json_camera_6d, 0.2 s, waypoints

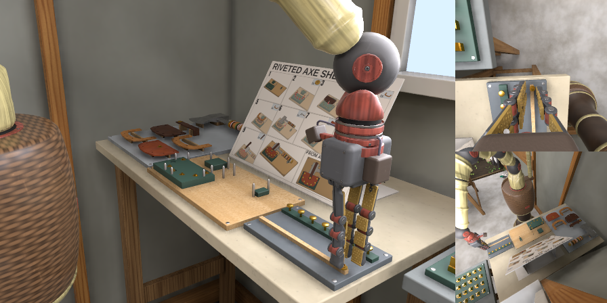R 177 151 611, -1 95 31, -83 17 -53, 20. Base. Camera 371, 0 -95 -32
{"arm": {"position": [0.177, 0.151, 0.611], "rotation": [0.561, 0.262, -0.786, -0.828, 0.170, -0.534], "gripper": 0.020}, "base": [0.000, 0.000, 0.000]}

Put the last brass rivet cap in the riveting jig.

{"arm": {"position": [0.176, 0.157, 0.610], "rotation": [0.560, 0.262, -0.785, -0.828, 0.170, -0.534], "gripper": 0.020}, "base": [0.000, 0.000, 0.000]}
